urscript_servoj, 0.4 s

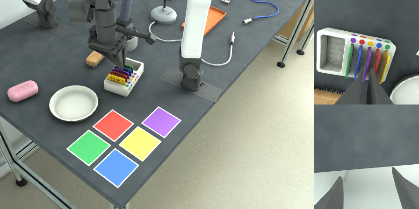R joints 1 28 71 84 91 4, 399 -294 118, -5 -1 -100, 5 100 -2, 75. L joints 62 1 113 68 91 -21, 181 111 83, 0 3 -100, 99 12 1, 10. Camera 824 536 774, -60 -28 -75, -48 87 6
servoj([0.0149, 0.4832, 1.2425, 1.4631, 1.5837, 0.0621]) # right
rq_move(0) # right
servoj([1.0842, 0.0105, 1.9730, 1.1829, 1.5878, -0.3619]) # left
rq_move(221) # left

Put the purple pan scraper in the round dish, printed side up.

servoj([1.0842, 0.0088, 1.9869, 1.1372, 1.5759, -0.3764]) # left
rq_move(222) # left
